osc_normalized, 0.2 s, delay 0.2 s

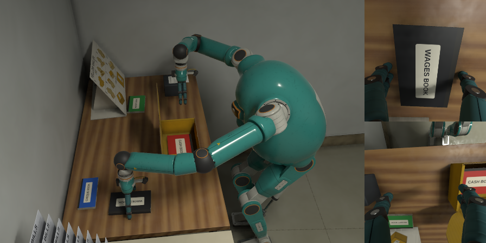R 397 -223 162, 1 1 -100, 0 100 1, 126, tips 0 -75 145, 12 74 146, -12 74 147. L 664 319 14, 0 -1 -100, 5 100 -1, 126, tips 0 76 145, 12 -74 147, -12 -74 146. Base. Camera 515 1362 1238, -6 -78 -62, -100 9 -3

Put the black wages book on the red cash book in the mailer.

[0.000, 0.000, 0.000, 0.000, 0.000, 0.000, -1.00, 0.000, 0.000, 0.000, 0.000, 0.000, 0.000, 0.000, 0.000, 0.000, 0.000, 0.000, 0.000, 0.000, 0.000, 0.000, -0.59, 0.000, -0.026, 0.002, 0.000, 0.018, 0.001, 0.000, 0.021, 0.001, 0.000, 0.000, 0.000]
